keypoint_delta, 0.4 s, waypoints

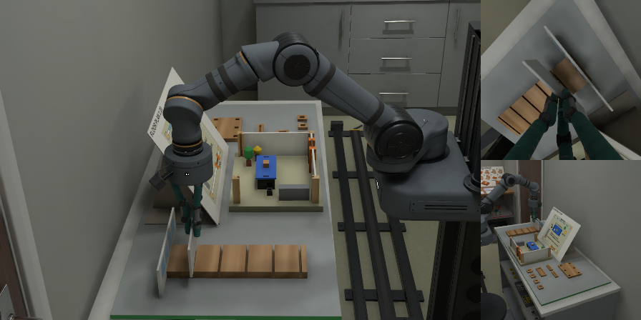R -132 848 1223, 0 100 -1, -100 0 2, 10. Base. Camera 958, -2 48 87, 100 4 0

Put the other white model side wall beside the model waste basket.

R523441527489500506510500495
